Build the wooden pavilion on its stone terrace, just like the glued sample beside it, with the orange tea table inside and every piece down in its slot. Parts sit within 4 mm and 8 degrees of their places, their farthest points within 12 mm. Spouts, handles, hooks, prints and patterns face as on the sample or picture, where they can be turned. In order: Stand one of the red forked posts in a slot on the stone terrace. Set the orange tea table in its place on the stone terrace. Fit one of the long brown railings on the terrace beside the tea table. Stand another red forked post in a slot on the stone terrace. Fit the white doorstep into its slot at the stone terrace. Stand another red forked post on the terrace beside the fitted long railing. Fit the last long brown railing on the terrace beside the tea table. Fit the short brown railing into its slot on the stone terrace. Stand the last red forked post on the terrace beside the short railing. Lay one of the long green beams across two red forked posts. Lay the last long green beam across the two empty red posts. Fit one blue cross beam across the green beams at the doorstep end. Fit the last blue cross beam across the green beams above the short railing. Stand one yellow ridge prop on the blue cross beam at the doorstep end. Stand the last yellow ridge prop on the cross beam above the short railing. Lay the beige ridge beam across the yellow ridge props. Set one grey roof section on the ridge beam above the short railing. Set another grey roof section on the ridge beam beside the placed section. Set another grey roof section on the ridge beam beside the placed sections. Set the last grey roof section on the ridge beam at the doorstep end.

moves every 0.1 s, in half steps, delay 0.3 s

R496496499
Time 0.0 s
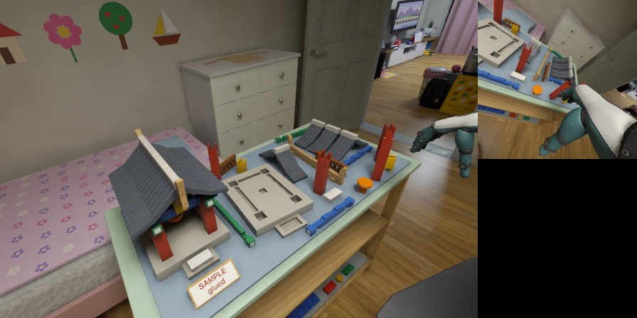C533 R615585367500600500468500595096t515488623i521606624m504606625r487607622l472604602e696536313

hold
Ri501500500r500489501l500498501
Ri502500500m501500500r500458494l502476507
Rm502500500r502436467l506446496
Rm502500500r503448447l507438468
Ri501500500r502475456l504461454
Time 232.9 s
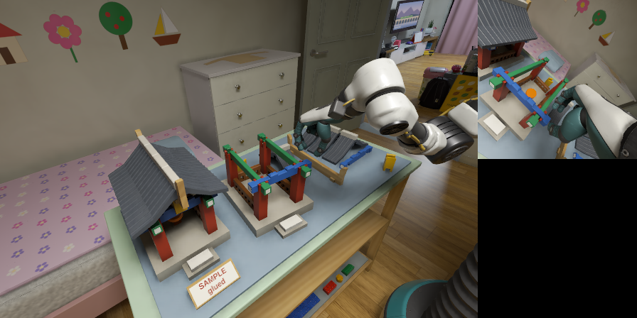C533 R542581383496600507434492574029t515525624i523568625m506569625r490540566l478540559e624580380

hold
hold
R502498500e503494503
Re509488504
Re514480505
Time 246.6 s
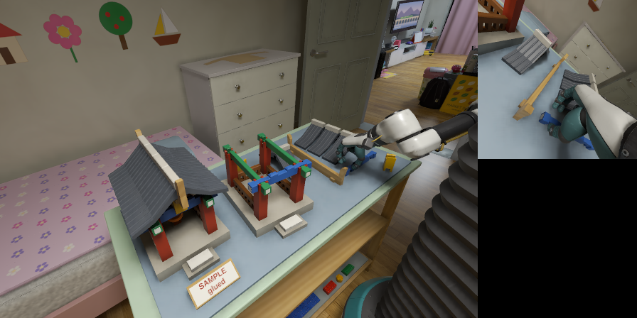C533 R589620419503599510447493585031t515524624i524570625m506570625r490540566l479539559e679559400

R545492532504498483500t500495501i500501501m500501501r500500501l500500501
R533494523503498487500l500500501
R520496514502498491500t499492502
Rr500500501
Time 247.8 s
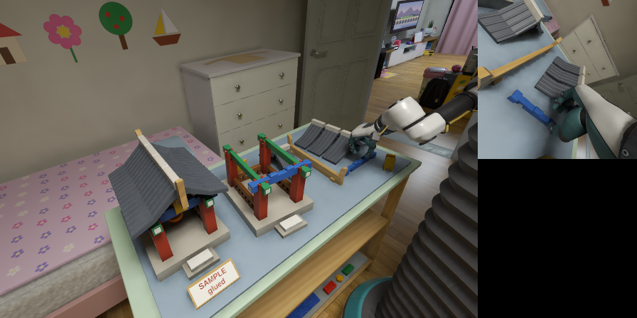C533 R604619430522597514444500583026t515526624i524567626m506567625r490540566l479539560e684548416

R500522498
R498510499
hold
hold
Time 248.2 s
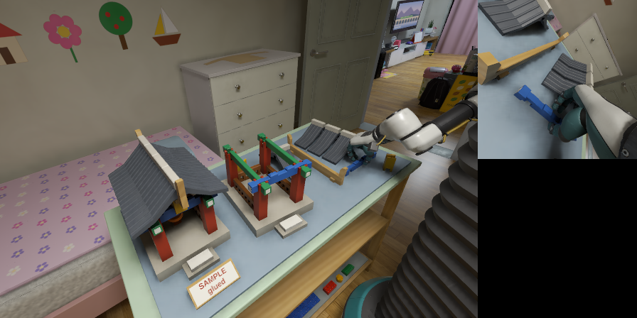C533 R604627430521597515443500582026t515526624i524567626m506567625r490540566l479539560e684551411

Rt500506500i500495500m500496500
hold
Ri500494500m500496500
Rt500505500i500494500m500496500
Rt500504500i500494500m500496500
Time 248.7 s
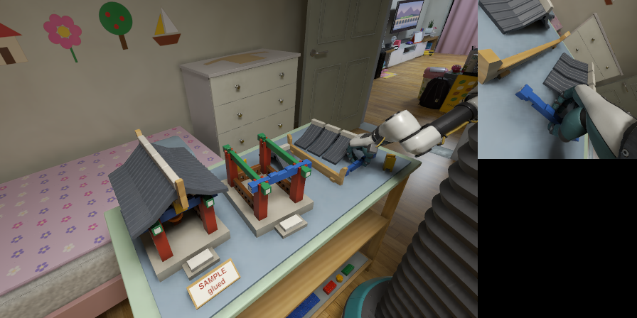C533 R604628430521597515443500582025t515527624i524567626m506567625r490540566l479539560e683552410

Rt500504500i500494500m500495500
Rt500500499i500499499m500495500
Rm500495500
Rt500506499i499496499m500499500
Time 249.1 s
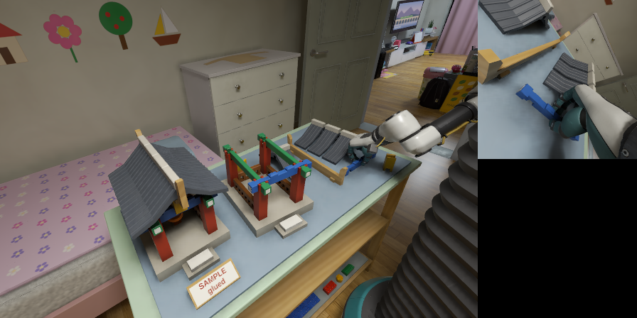C533 R604628430521597515443500582012t515533625i524559626m506561625r490540566l479539560e683552410

Rt501516496i499491498m500496498r500500498l500500498
Rt502525492i498488497m499493496r500500497
Rt503526490i497486495m499490495l501500497
Ri497485494m499489494r500500497
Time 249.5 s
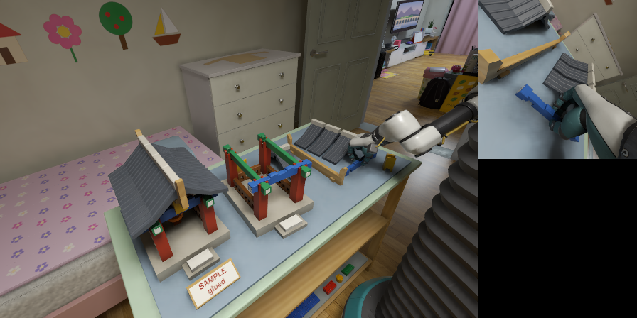C533 R604628430521597515443500582011t515532624i524558625m506557626r490540566l479539560e683552410

R500494498r500500497l501501497
R500488498
R498478499r500500497l500500498
R498472499r500500497l500500498
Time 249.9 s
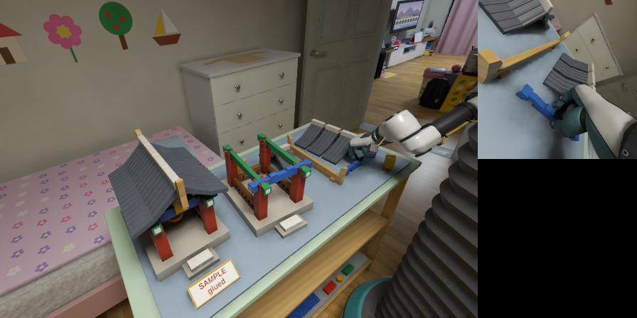C533 R604628430521597515443500582007t515535624i524557626m506558625r490540563l479539557e683552410

R499468496
R499470496t504525490r500501498l500501498
R500480498
hold
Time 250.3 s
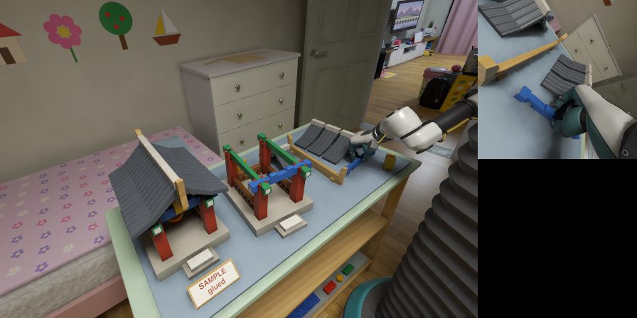C533 R604625430521597515443500582007t515535625i525556626m506557625r490540559l479540554e684551412

Rr499501499l500501499
hold
hold
R480484495i496485494m500490495r500501499
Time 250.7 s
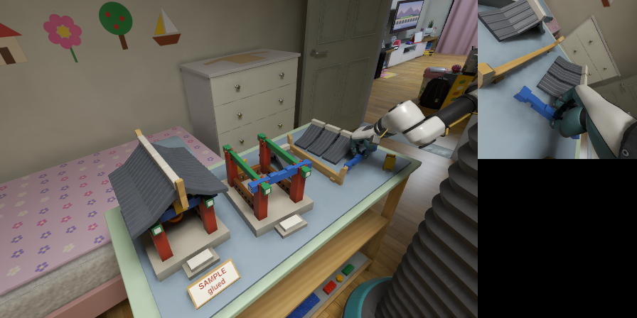C533 R604621430521597515443500582007t515535625i525556626m506557625r490541557l478541552e684549414

R461468491500502500500
R435452488500504502500
R424446486500504502500
R411440483500504502500
R409438482500504502500
R406438480499504502500
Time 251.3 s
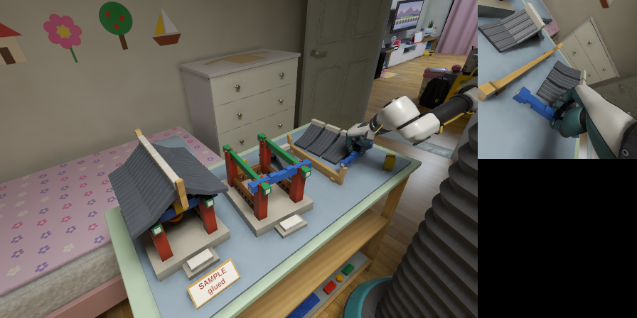C533 R598616429521597514444500583007t515535625i525556626m507558625r490542556l478542551e679552415

R408438480499504504500
R407436482501506504500t505525490r500501499
R407436482501506504500
R406438480
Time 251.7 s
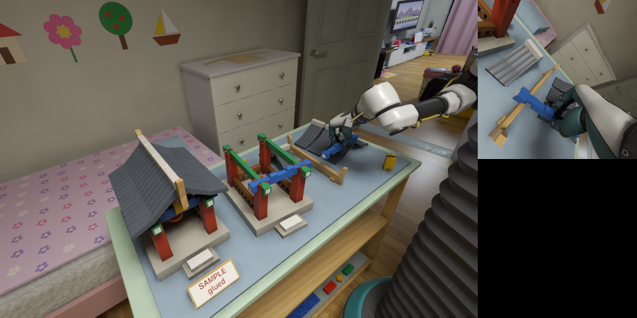C533 R580604426519597513447499584007t515535625i525556626m507558625r490542556l478542551e663560413

R404442481500504502500
R402450479500504502500
R400456480500506502500
R395466477502506501500
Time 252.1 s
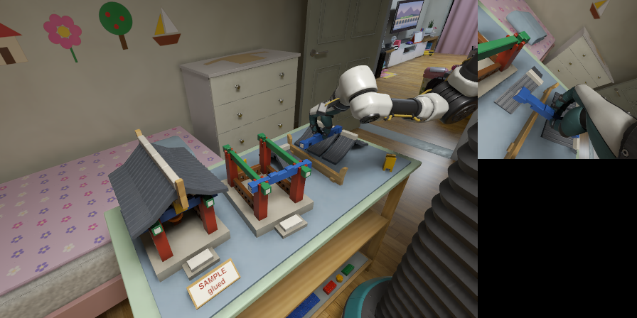C533 R561592423517598513449498586007t515535625i525556626m507558625r490543556l478542551e642566405

R393476477
R393488475502504500500t506525490i495485493
R393494475504506499500
R395500475504506499500
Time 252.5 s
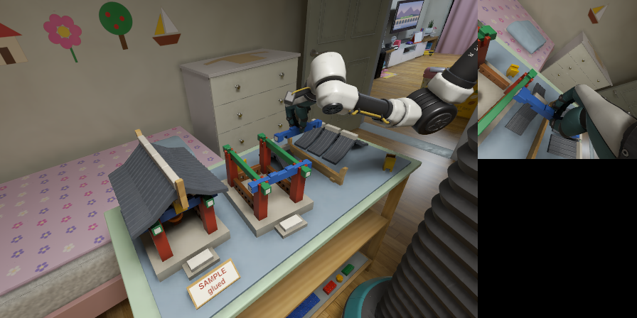C533 R540583419517598512453497588007t515535625i525556626m507558625r490543556l478542551e618566394

R401502477502504500500
R417504480502504500500
R432506484
R451510487
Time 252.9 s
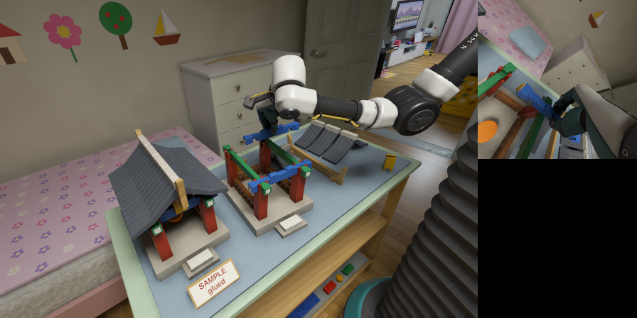C533 R518582415519597514456496590007t516535625i522557626m507557625r490543556l478542551e597558383

R469510493500502502500t504525490m499492497
R487506497
hold
hold
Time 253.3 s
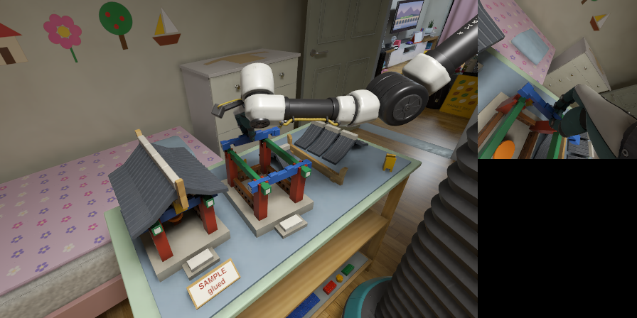C533 R503584411521597514458496591007t516535625i522557626m507556624r490543556l478542551e583548377

hold
Rt503525490m499492496
hold
R506496499
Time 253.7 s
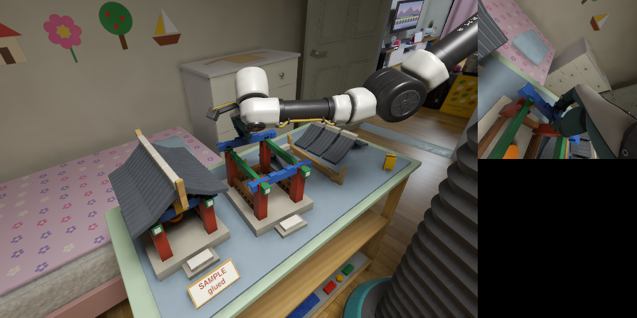C533 R501585411520597514459495591007t516535625i522557626m506556625r490543556l478542551e582546376

hold
hold
hold
R502496500498492499500
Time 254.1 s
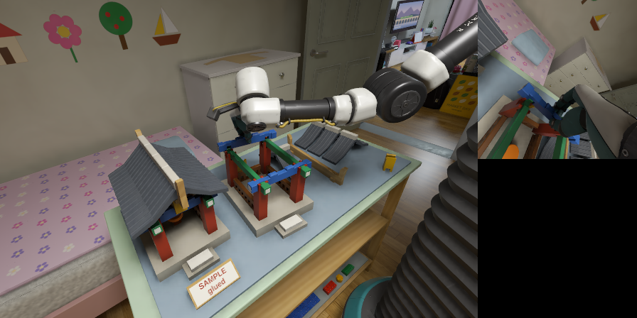C533 R501585411520597514459495591007t516535625i521557626m506556625r490543556l478542551e582546376

R502496500495484497500
R502498500495482497500t502525490
R504500499496486499500
R504500499498492499500
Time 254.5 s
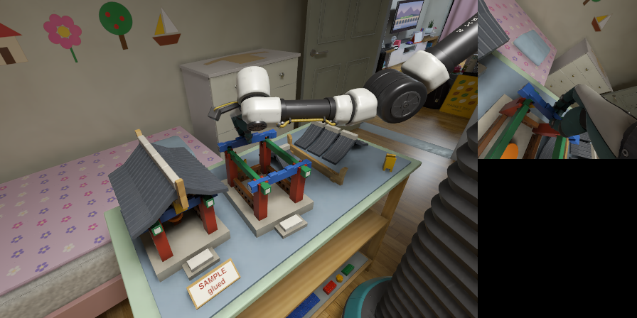C533 R501585411520597514455497589007t516535625i521557626m506556625r490543556l478542551e582547377

hold
R501496498
hold
hold
